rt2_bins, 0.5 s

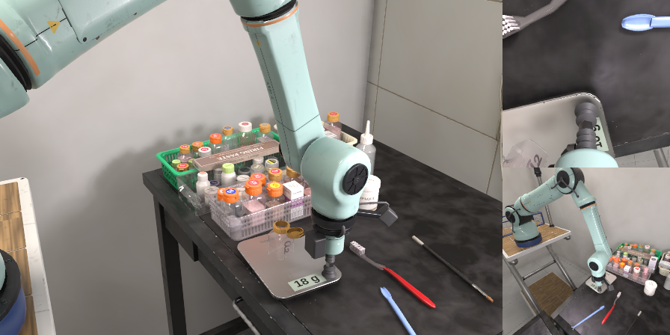R 784 55 18, 0 0 -100, -2 -100 0, 40. Camera 386 -504 570, 37 81 -46, 90 -43 -1

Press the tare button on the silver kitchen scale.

0 128 128 126 128 128 128 0
